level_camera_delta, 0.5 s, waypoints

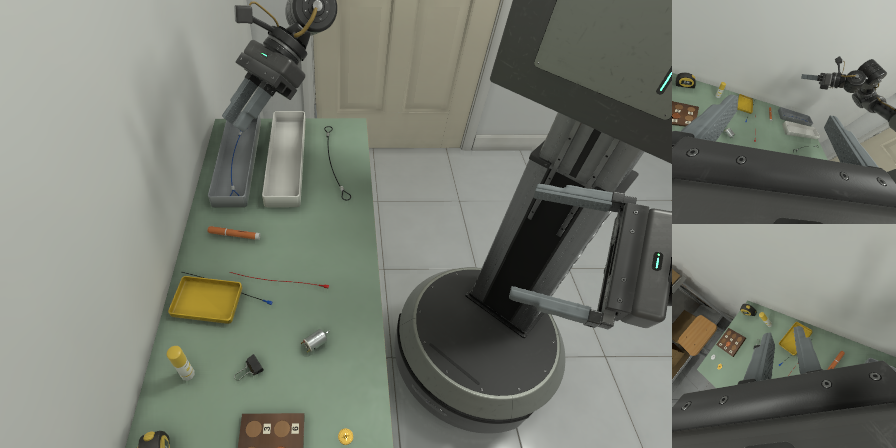R -161 447 602, -58 58 -57, -64 10 76, 26. L 216 383 298, -90 15 42, 33 -39 86, 110. Camera 815, 0 76 65, 100 0 0

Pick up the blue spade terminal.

R513649424513567485500 L501499501500500500500
